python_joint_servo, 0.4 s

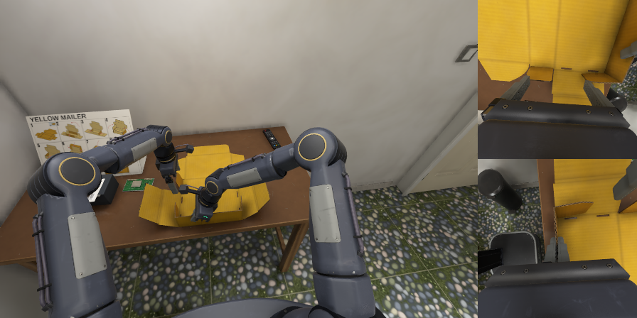R joints -4 64 27 92 -38 28 -40, 469 99 62, 2 47 -88, 100 -1 1, 3. L joints 6 61 20 60 -38 68 -69, 623 167 109, 0 -5 -100, -100 0 0, 110. Torso joints 569. Base. Camera 53 -11 766, 70 -10 -71, -13 -99 0
right.servo_j([-0.066, 1.114, 0.476, 1.612, -0.657, 0.495, -0.704])
right.gripper.move(0.003)
left.servo_j([0.103, 1.059, 0.348, 1.039, -0.657, 1.188, -1.206])
left.gripper.move(0.110)
torso.move(0.569)
base.move(0.000, 0.000, 0.000)

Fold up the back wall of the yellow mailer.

right.servo_j([-0.059, 1.136, 0.476, 1.601, -0.658, 0.502, -0.716])
right.gripper.move(0.000)
left.servo_j([0.076, 1.235, 0.300, 0.855, -0.697, 1.179, -1.227])
torso.move(0.568)
